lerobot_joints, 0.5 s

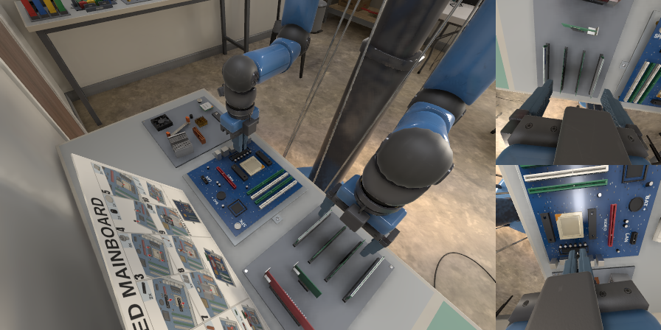R joints -22 -1 105 0 -105 -73, 404 -87 80, 0 -1 -100, 100 9 0, 7. L joints 8 -3 116 0 -113 -8, 399 262 126, 0 0 -100, 0 -100 0, 94. Torso joints 786. Base. Camera 675 271 556, -40 -47 -78, -78 62 3
{"right_j1.pos": -21.9, "right_j2.pos": -0.7, "right_j3.pos": 104.9, "right_j4.pos": -0.5, "right_j5.pos": -104.5, "right_j6.pos": -73.4, "right_grip.pos": 8, "left_j1.pos": 8.2, "left_j2.pos": -3.4, "left_j3.pos": 116.3, "left_j4.pos": -0.1, "left_j5.pos": -112.9, "left_j6.pos": -8.2, "left_grip.pos": 100, "t1.pos": 786.3, "forward.pos": 0.0, "left.pos": 0.0, "turn_left.pos": 0.0}

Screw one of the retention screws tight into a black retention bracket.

{"right_j1.pos": -28.8, "right_j2.pos": 7.8, "right_j3.pos": 92.9, "right_j4.pos": 0.0, "right_j5.pos": -100.6, "right_j6.pos": -68.6, "right_grip.pos": 0, "left_j1.pos": 8.1, "left_j2.pos": -3.5, "left_j3.pos": 116.5, "left_j4.pos": 0.0, "left_j5.pos": -113.0, "left_j6.pos": -8.1, "left_grip.pos": 100, "t1.pos": 786.3, "forward.pos": -0.1, "left.pos": 0.0, "turn_left.pos": 0.0}
